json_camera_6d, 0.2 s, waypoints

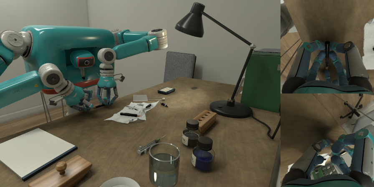R -224 62 766, 39 59 71, 47 -79 39, 6, tips 0 0 123, 19 0 91, 0 20 91, -19 0 91. L -153 44 830, -3 97 22, 100 3 -2, 14, tips 0 14 122, 13 0 122, 0 -14 122, -14 0 122. Camera 315, -1 -95 -31
{"right": {"position": [-0.224, 0.062, 0.766], "rotation": [-0.794, -0.181, 0.581, 0.469, -0.790, 0.395], "gripper": 0.006, "thumb": [0.000, 0.000, 0.123], "index": [0.019, 0.000, 0.091], "middle": [0.000, 0.020, 0.091], "ring": [-0.019, 0.000, 0.091]}, "left": {"position": [-0.153, 0.044, 0.830], "rotation": [0.030, -0.223, 0.974, 0.999, 0.034, -0.023], "gripper": 0.014, "thumb": [0.000, 0.014, 0.122], "index": [0.013, 0.000, 0.122], "middle": [0.000, -0.014, 0.122], "ring": [-0.014, 0.000, 0.122]}}

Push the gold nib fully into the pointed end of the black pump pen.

{"right": {"position": [-0.223, 0.071, 0.769], "rotation": [-0.794, -0.181, 0.581, 0.469, -0.790, 0.394], "gripper": 0.005, "thumb": [0.000, 0.001, 0.124], "index": [0.019, 0.000, 0.091], "middle": [0.000, 0.020, 0.091], "ring": [-0.019, 0.000, 0.092]}, "left": {"position": [-0.153, 0.049, 0.831], "rotation": [0.033, -0.255, 0.966, 0.999, 0.001, -0.034], "gripper": 0.000, "thumb": [0.000, 0.010, 0.120], "index": [0.008, -0.001, 0.119], "middle": [0.002, -0.007, 0.119], "ring": [-0.008, -0.001, 0.119]}}
